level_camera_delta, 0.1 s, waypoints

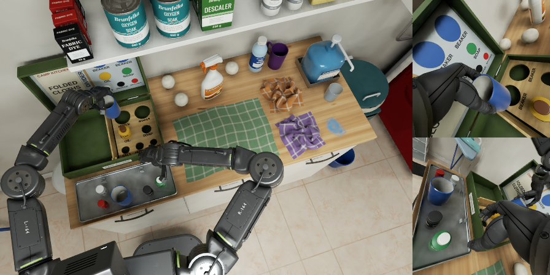R -193 1024 300, -1 100 1, -94 -1 35, 56, tips 13 5 105, 20 74 105, 5 74 105, -8 34 56, -18 33 50. L -385 1001 540, 0 100 -1, -24 -1 -97, 63, tips 13 -1 105, 19 -79 107, 5 -74 106, -9 -36 47, -18 -35 42. Base. Camera 2077, 1 93 37, 100 -1 0

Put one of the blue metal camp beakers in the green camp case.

R512504473499500500499t500500500i500500500m500500500r500500499l500500500 L520513506501498500485t499480501i499505501m500515497r500501501l501501501 B500500499
